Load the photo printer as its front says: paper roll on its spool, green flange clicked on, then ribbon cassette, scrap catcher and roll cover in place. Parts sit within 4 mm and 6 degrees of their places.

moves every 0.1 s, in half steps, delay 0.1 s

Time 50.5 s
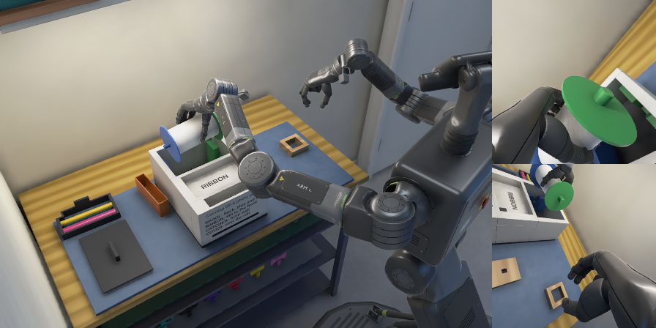C543 R557733570499600502405498531032t515523624i524571626m507570626r490540566l478539560e640736570 L459742547473595482555500416077t517501625i521409626m504409625r487410622l473412609e511709462

hold
hold
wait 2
L503494496
Lt497459496
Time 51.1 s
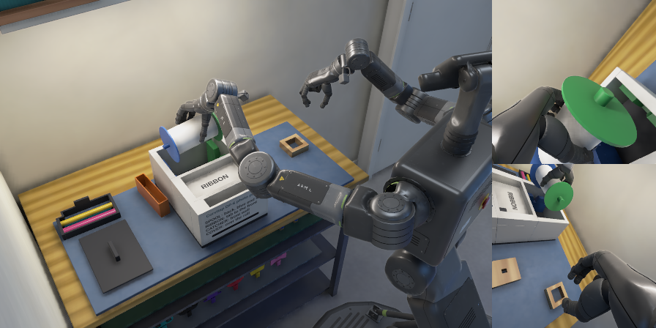C543 R557733570499600502405498531032t515523624i524571626m507570626r490540566l478539560e640736570 L459742547472595482555500416077t517501625i522409626m505409625r488410621l473412609e511709462

hold
L504492498
hold
hold
hold
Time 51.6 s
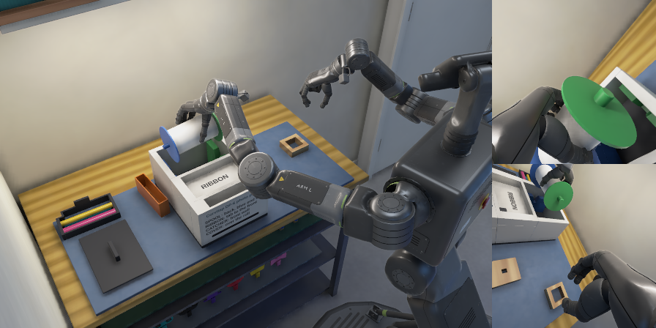C543 R557733570499600502405498531032t515523624i524571626m507570626r490540566l478539560e640736570 L460742547473595482555500416077t516501625i522409626m505409625r488410622l473412609e511709461

L504502500498500502500
L504512502497502504500
L506528501495502507500
L506540501493502509500
L506554501495500509500
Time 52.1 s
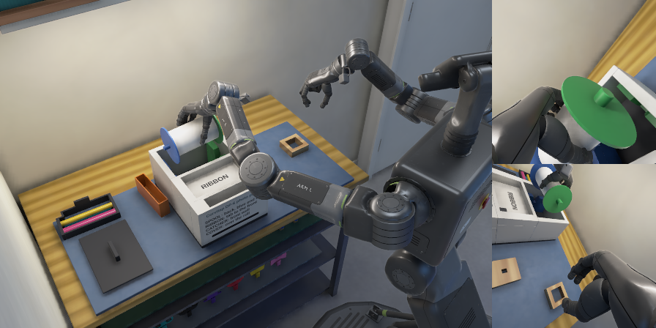C543 R557733570499600502405498531032t515523624i524571626m507570626r490540566l478539560e640736570 L460746547469593480554500416077t515501625i522409626m505409625r488410622l473412609e512712462

L506560501497500506500
L504566500
L502566498
L502568496
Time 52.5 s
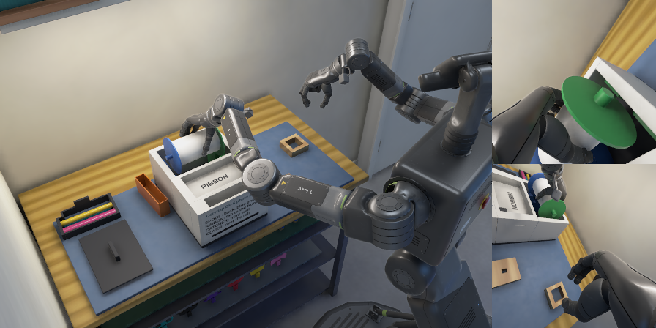C543 R557733570499600502405498531032t515523624i524571626m507570626r490540566l478539560e640736570 L460761548466591478554500416077t516501625i522409626m505409625r488410622l473412609e514719463

L504564498
L504556498
L502544498
L502532498
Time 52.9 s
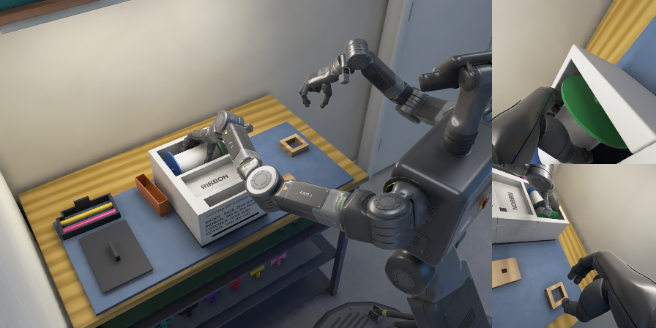C543 R557733570499600502405498531032t515523624i524571626m507570626r490540566l478539560e640736570 L460776548466591478554500416077t516501625i522409626m505409625r488410622l473412609e517724464

L504522498
L504514498
L502508496
hold
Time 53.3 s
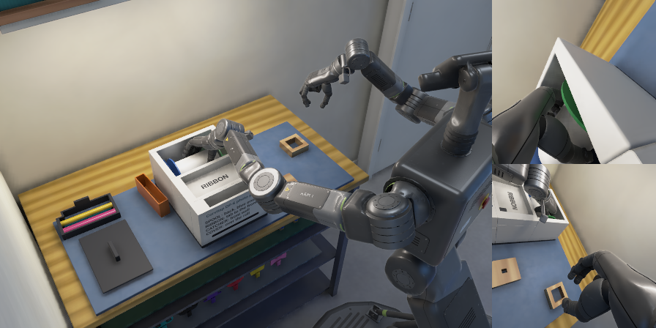C543 R557733570499600502405498531032t515523624i524571626m507570626r490540566l478539560e640736570 L461780548466591478554500416077t516501625i522409626m505409625r488410622l473412609e518726465

hold
L502498498t499469499i499517499m500510499r501505500
L502496498t499489501i499506500m500503500r500502500
Lt500501500i500499500m500499500r500499500
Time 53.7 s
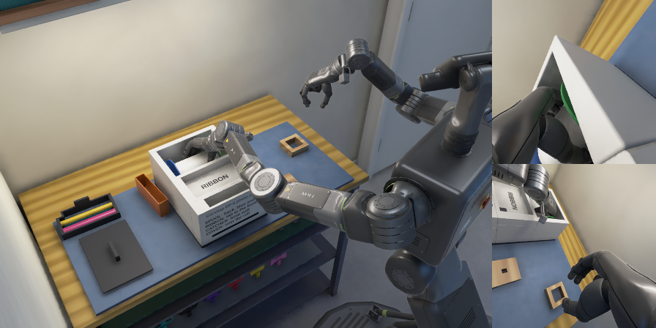C543 R557733570499600502405498531032t515523624i524571626m507570626r490540566l478539560e640736570 L461781548466591478554500416079t516502625i521409625m505408626r488410621l473412609e518726465

Lt500501500i500499500m500499500r500499500l500498500
Lt500501500i500498500m500498500r500498500l500497499
Lt500501500i500498500m500497500r500497500
Lt500504500i500493500m500493500r500493500l500494498
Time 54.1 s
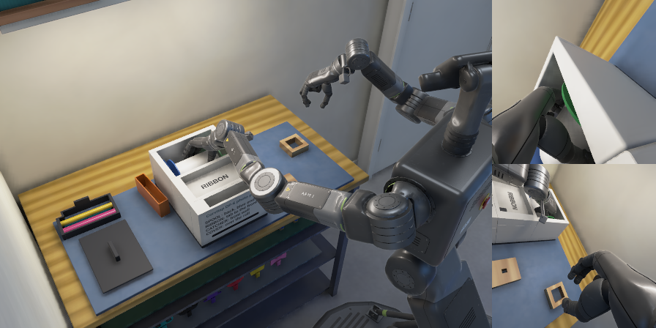C543 R557733570499600502405498531032t515523624i524571626m507570626r490540566l478539560e640736570 L461780548466591478554500416085t516505624i521406625m505405626r488407622l473410609e518726465

L502498496t500505500m500493500r500491500l500490496e498492502
L502490496t499503500
L500476496t500499500l500495498
L500456498t500498500i500499500m499499499
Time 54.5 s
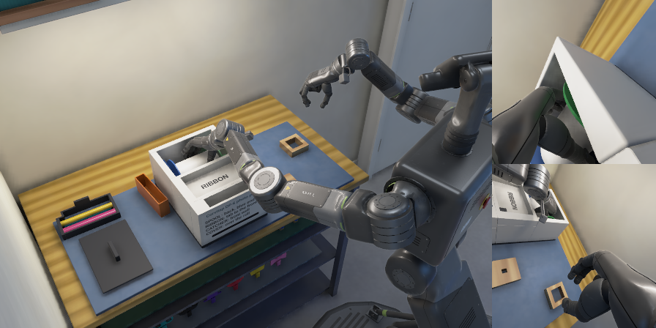C543 R557733570499600502405498531032t515523624i524571626m507570626r490540566l478539560e640736570 L461778548466591478554500416093t515508624i522400625m505400626r488399622l473400605e517725464

L500440498t500499500m499499499
L502430498
L502424498
L500420498
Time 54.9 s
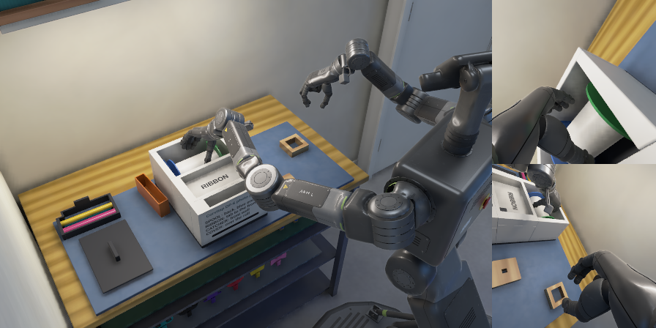C543 R557733570499600502405498531032t515523624i524571626m507570626r490540566l478539560e640736570 L461765548466591478554500416093t515507624i522399625m504399625r488399622l472400604e514720463

L502420498
L502416496
L502414496
L502430496
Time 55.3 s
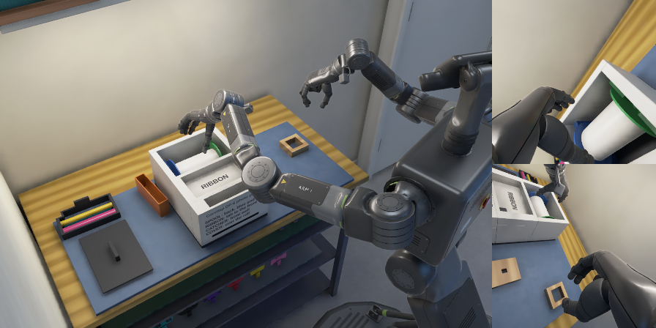C543 R557733570499600502405498531032t515523624i524571626m507570626r490540566l478539560e640736570 L460748548466591478554500416093t515507624i522399625m504399625r488399622l472400604e513712463

L502452498
L502474498
L502490498
hold
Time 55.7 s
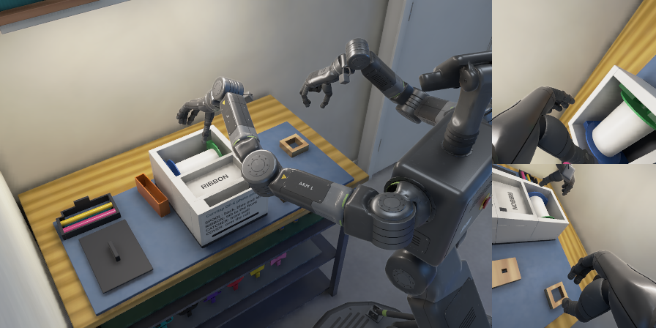C543 R557733570499600502405498531032t515523624i524571626m507570626r490540566l478539560e640736570 L461742548466591478554500416093t515507624i522399625m504399625r488399622l472400604e512709464

hold
B500502499
B502508497
B504517493
B506527489
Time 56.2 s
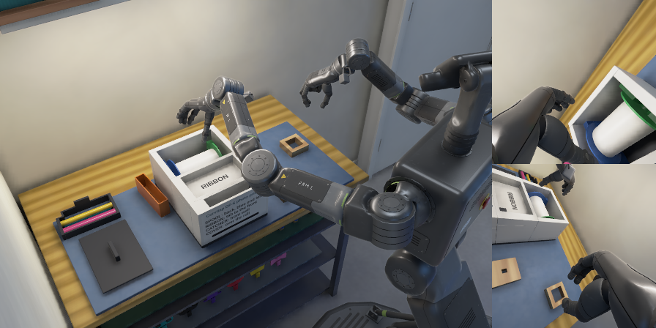C543 R557733570498600502405498532032t515523624i524571626m507570626r490540566l478539560e638736568 L460741548465591478553500415093t515507624i522399625m504399625r488399622l472400604e510709463

B508536486
B511543483
B513549480
B514555478
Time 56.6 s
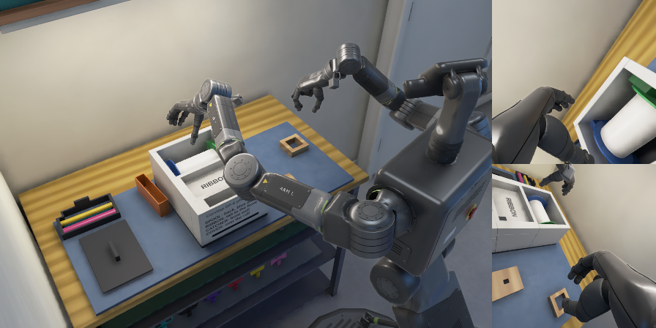C543 R545733562499600503407498537032t515523624i524571626m507570626r490540566l478539560e627735556 L447742545465591480549500413093t515507624i522399625m504399625r488399622l472400604e494709458

B514559476
B515563475
B516563475
B516563475
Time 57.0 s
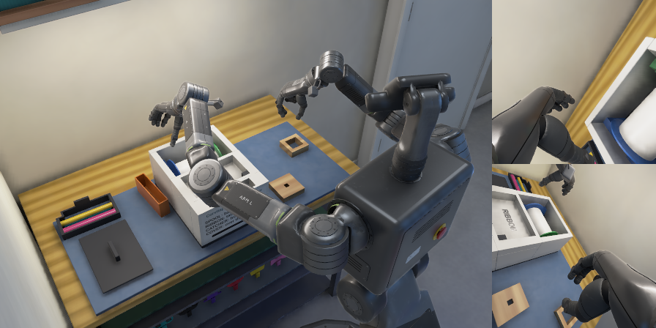C543 R532733553499600503410498543032t515523624i524571626m507570626r490540566l478539560e611736541 L433742544463591482543500410093t515507624i522399625m504399625r488399622l472400604e471709453

B516563474
B515560476
B514555478
L504496498500500500500 B513550480
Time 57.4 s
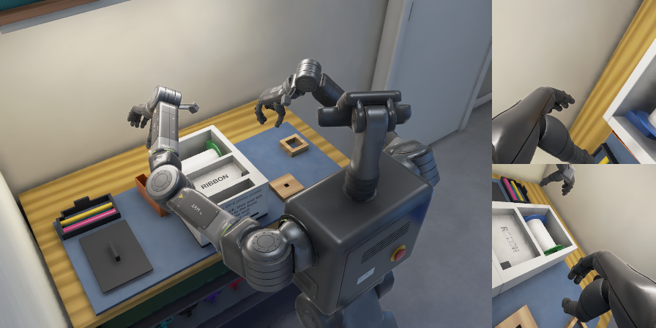C543 R515733545500600503413498549032t515523624i524571626m507570626r490540566l478539560e595736527 L416742543462591485536500407093t515507624i522399625m504399625r488399622l472400604e448709450

B511544482
B509537485
B507529488
B504520492
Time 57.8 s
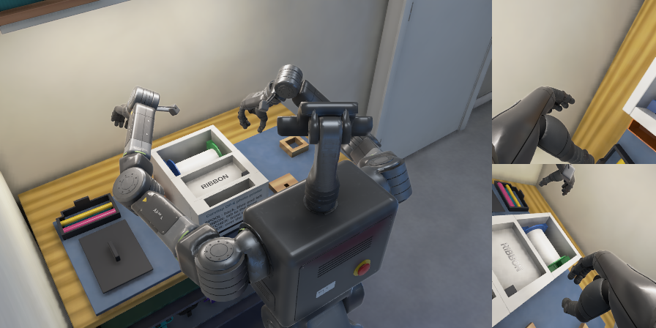C543 R504733540500600503416498554032t515523624i524571626m507570626r490540566l478539560e584736519 L405742543462592487531500405093t515507624i522399625m504399625r488399622l472400604e433709449

B502512495
hold
hold
hold
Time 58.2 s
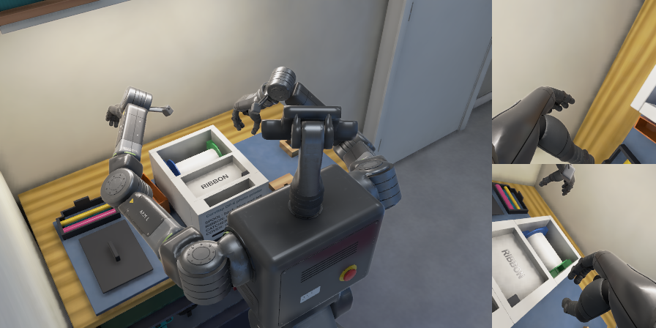C543 R502733539500600503416498555032t515523624i524571626m507570626r490540566l478539560e582736517 L403742543462592488530500405093t515507624i522399625m504399625r488399622l472400604e431709448

hold
hold
hold
hold
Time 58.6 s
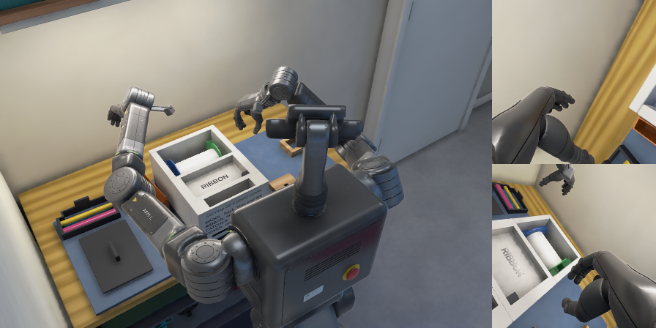C543 R502733539500600503416498555032t515523624i524571626m507570626r490540566l478539560e582736517 L403742543461591488530500405093t515507624i522399625m504399625r488399622l472400604e431709448

hold
hold
R502502498 L502502498e506512503
R500516498e500516502 L500516498e513540508
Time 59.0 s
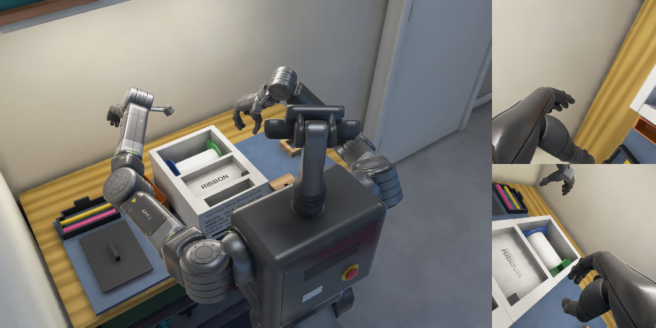C543 R502733539499600503416498555032t515523624i524571626m507570626r490540566l478539560e582736517 L403742543461591488530500405093t515507624i522399625m504399625r488399622l472400604e431710448

R500532498e500530504 L500534498e520568512
R500538498e498540504 L500542496e520578514
R500530498e499534506 L500532496e520568514
R500514496e498518504 L500514496e520546512
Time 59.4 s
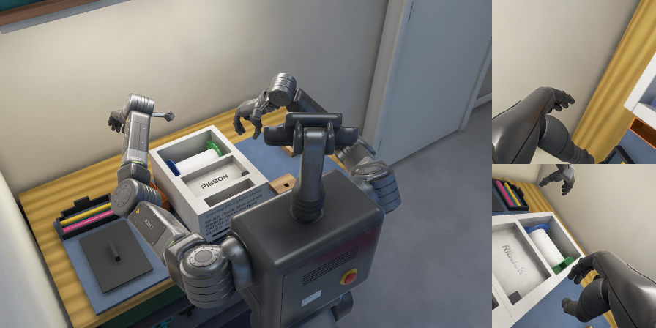C543 R502740539500600503416498555032t515523624i524571626m507570626r490540566l478539560e582743518 L403749543462592488530500404093t515507624i522399625m504399625r488399622l472400604e435725451

Le515520508
L502494496
hold
R500500498
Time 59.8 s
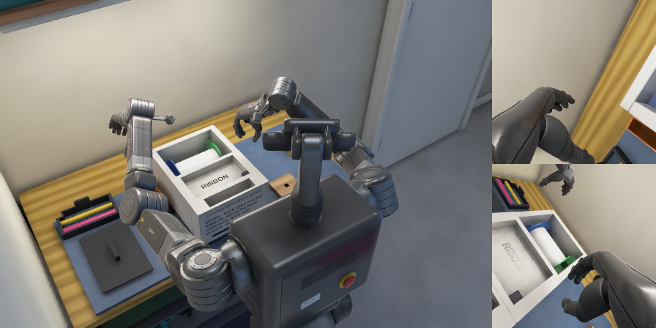C543 R502741539499600503416498555032t515523624i524571626m507570626r490540566l478539560e582743518 L403750543462591488530500405093t515507624i522399625m504399625r488399622l472400604e436727451

hold
hold
Lt500501500i500499500m501500501r500503500
Lt500502500i501497500m501498501r499522497l501512504
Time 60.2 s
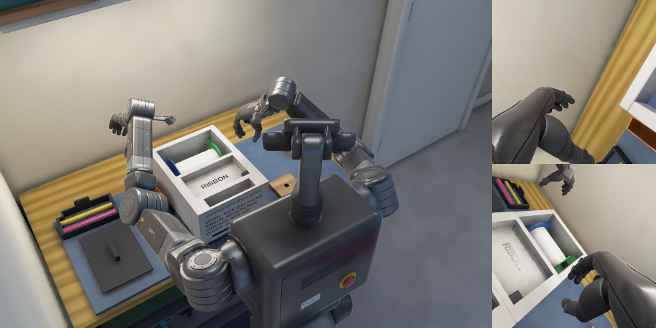C543 R502741539500600503416498555032t515523624i524571626m507570626r490540566l478539560e582744518 L403750543461591488530500405094t515508624i522399625m504399625r488399622l472400604e436727451

Lt500504499i502496499m502497500r501554478l504541501
Lt500504499i502497499m502496500r502555453l507559478
Lr502533450l505545455
Lr501509472l503519459
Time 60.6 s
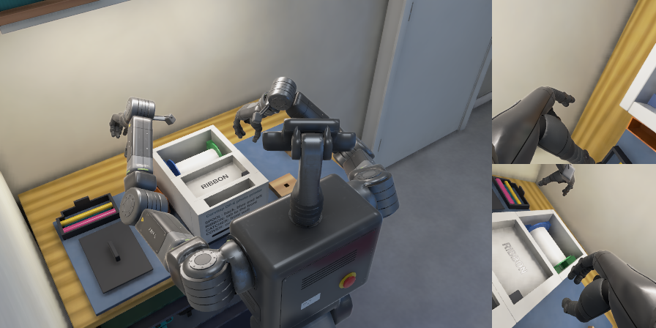C543 R502741539500600503416498555032t515523624i524571626m507570626r490540566l478539560e582744518 L403750543461591488530500405096t515512623i523397625m506395625r489460578l479461584e436727451

Lm500499500l500502479
Lr501500498l500499492
R502498500 L495500495t500496501i500503500m500503500r500499496l500499496
R503494510 L485506490502498496500t500491502i500509501m500509500
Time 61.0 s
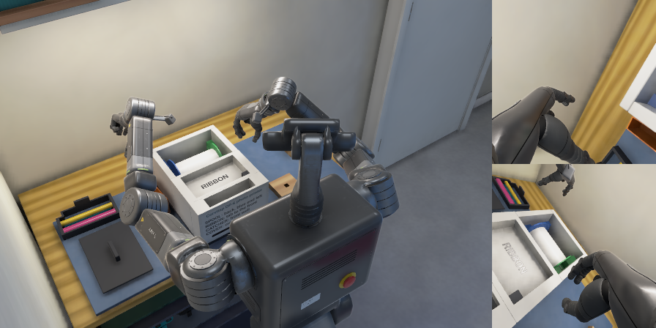C543 R502741539500600503416498555032t515523624i524571626m507570626r490540566l478539560e582744518 L403750543461591488530500405096t515511623i523398625m506394626r490460568l479462561e436727451

R507490523 L469516480505494489500t500489501i500510500m500511500
R513486541 L446528466506492483500t500487500m500511499
R518482552 L428538454508490481500t500490500m500512500
R521480558 L415542448512486478500t500489500i500505499m500512500
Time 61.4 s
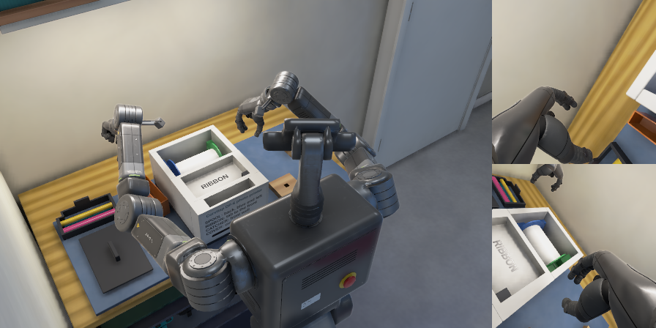C543 R505739548500600502416498555032t515523624i524571626m507570626r490540566l478539560e583741519 L393756537472595490535500406073t515496624i523408626m506409625r490460566l478461560e431731446

R519482554 L413544446511486476500t500488500i500510500m500512500
R515486541 L413544446511486476500t500489500i500511500m500512500
R511490525 L417544446512488478500t500490500i500511500m500512500
R507494509 L421544443514488480500t500491500i500511500m500512500
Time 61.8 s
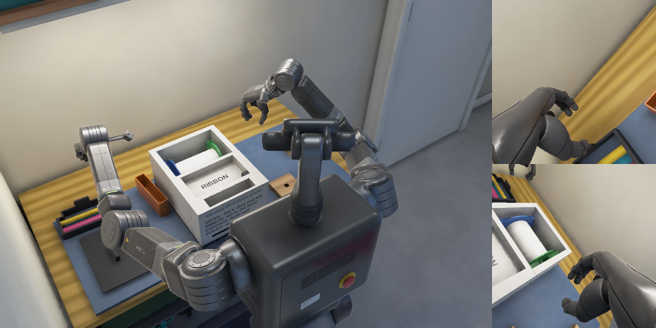C543 R508736557500600502416498555032t515523624i524571626m507570626r490540566l478539560e584738520 L376766527489599496544501410046t515483625i523420626m506425625r490460566l478461560e424734438

L429540448512488484500t500491500i500512500m500507500
L449528462509492489500t500491500m500505500
L471516475505496493500t500497500i500506500m500503500
L488506487i500501500m500501500
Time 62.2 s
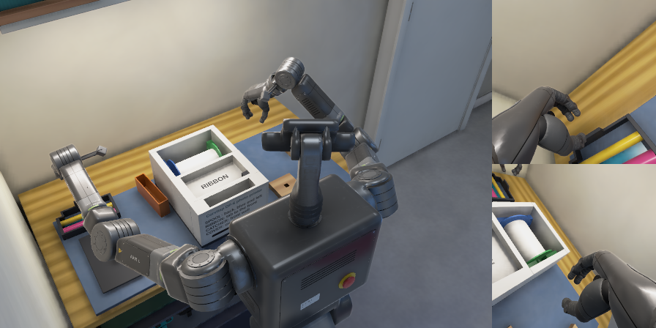C543 R508736557500600503417498555032t515523624i524571626m507570626r490540566l478539560e584738520 L364773519499600502550503413026t515474625i523433626m506433625r490460566l478461560e420735433

Lt500495498i500504499m500503499r500500499l500500499
L502498500500500500500t500499500i500501500m501500500r501500500l501500500
Lt500494499i500504499m500503499r500500499l501500499
Lt501491498i500505499m500504499r500500497l501499498
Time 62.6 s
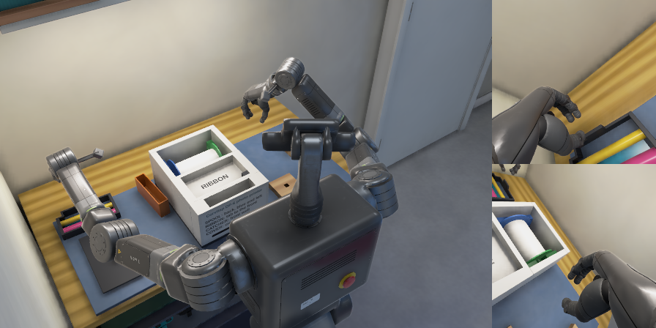C543 R508736557500600503417498555032t515523624i524571626m507570626r490540566l478539560e584738520 L364773519499600502550503413021t515471624i523435625m507435625r490460566l479461559e420735433

L502496498t500501500i500499500m500500501r499500500l500499500
Lm500498501r500500501l500500501
Li500497501
hold
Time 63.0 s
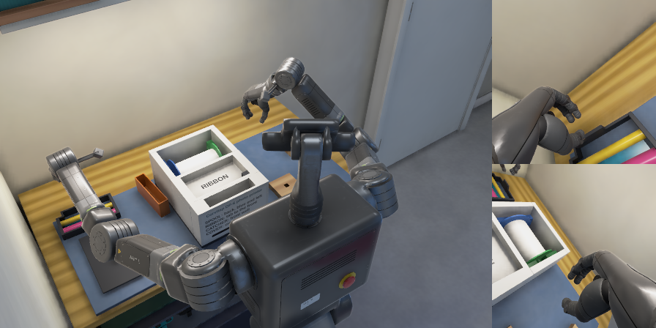C543 R508736557500600503416498555032t515523624i524571626m507570626r490540566l478539560e584738520 L364773519499600502550503413022t515472624i523435626m506435625r490460566l479461559e420735433

hold
L502504498
L502514498
L502530498
L502540498
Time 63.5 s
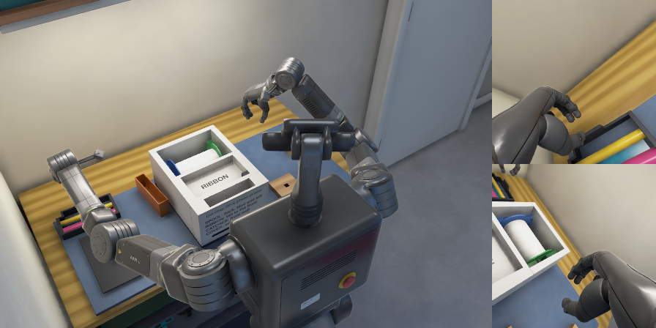C543 R508736557500600503416498555032t515523624i524571626m507570626r490540566l478539560e584738520 L364776519499600502550503413022t515472624i523435626m506435625r490460566l479461559e421736433

L502544498
L502542498
L502540498
L502534498
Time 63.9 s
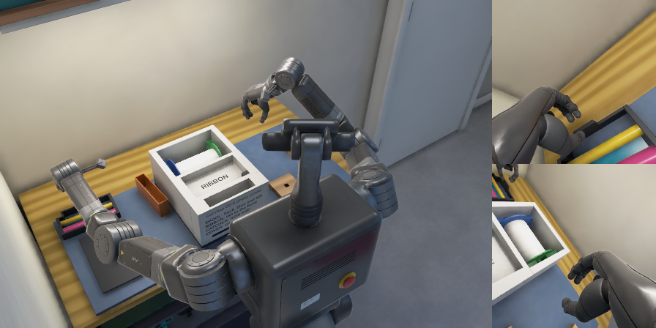C543 R508736557500600503416498555032t515523624i524571626m507570626r490540566l478539560e584738520 L364786519499600502550502413022t515472624i523435626m506435625r490460566l479461559e422738434

L502524498
L502514498
L502504498
hold
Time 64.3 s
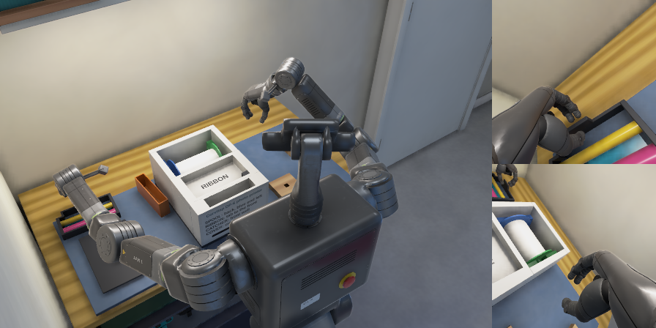C543 R508736557500600503416498555032t515523624i524571626m507570626r490540566l478539560e584738520 L364790519499600502550503413022t515472624i523435626m506435625r490460566l479461559e423739435

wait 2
L500500498t500496500i500506500m500505500
hold
L502498498t500496501i500506500m500505500
Lt500497501i500506500m500505500
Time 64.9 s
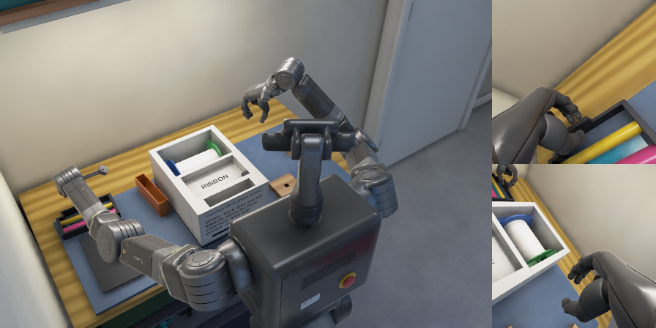C543 R508736557500600503416498555032t515523624i524571626m507570626r490540566l478539560e584738520 L364790519499600502550503413014t515469624i523440626m506439625r490460566l479461559e423738435

Lt500496500i500506500m500505500
Lt500494500i500507500m500505500
Lt500494500i500506500m500505500
Lt500499500i500502499m500506500
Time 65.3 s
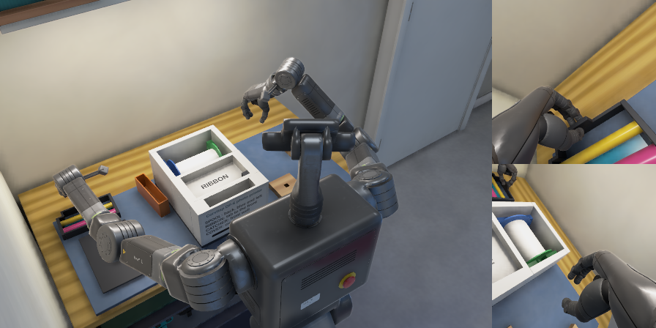C543 R508736557500600503416498555032t515523624i524571626m507570626r490540566l478539560e584738520 L364790519499600502550503413005t515465625i524446627m506445626r490460566l479461559e423738435

Lt500491497i499507497m500503498r500500499
Lt501483493i498509496m499505496r500500497l500500498
Lt502475490i497509496m499507495l501500497
Li497508496m499506496r500500497
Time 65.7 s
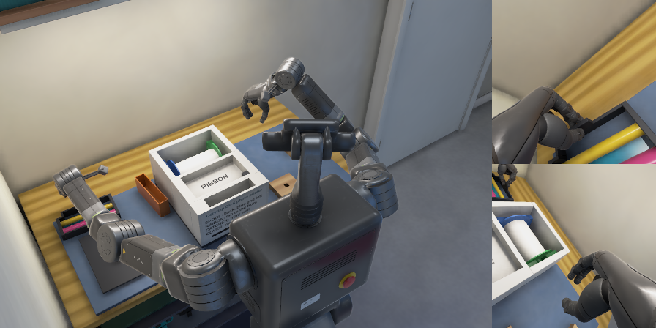C543 R508736557500600503417498555032t515523624i524571626m507570626r490540566l478539560e584738520 L364790519499600502550503413003t515466625i524449626m506447624r490460564l479461558e423738435

L503488496t503477491i498509496m500506497r500500497l501499497
L503476494r500500497
L505460491i498509496r500500497l500500498
L507446489i497508496r500500497l500500498
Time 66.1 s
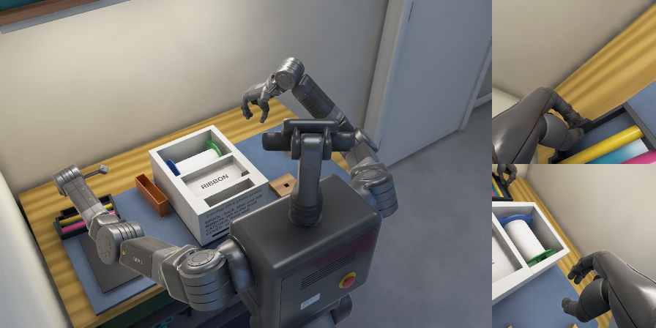C543 R508736557500600503416498555032t515523624i524571626m507570626r490540566l478539560e584738520 L364788518499600502550503413003t515466625i524450626m507447624r490460561l479460555e422740433

R502498498 L508436487
L510430485500502500500i498505497r500499498l500499498
L517430488498514502500
L523438489497528504500
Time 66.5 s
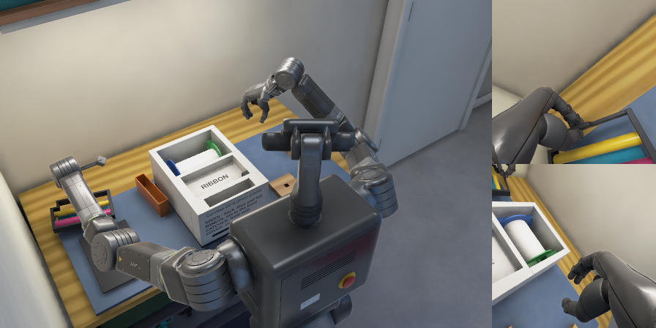C543 R508736557500600503416498555032t515523624i524571626m507570626r490540566l478539560e584738520 L366774515498600502546503412003t513467625i523451625m507447624r490460558l479460552e420740429

L527444493497536506500t506476491r499499499l500499499
L532446494497538506500
L532448494495536507500
L534448494495538509500t506475491m499505498r500499499
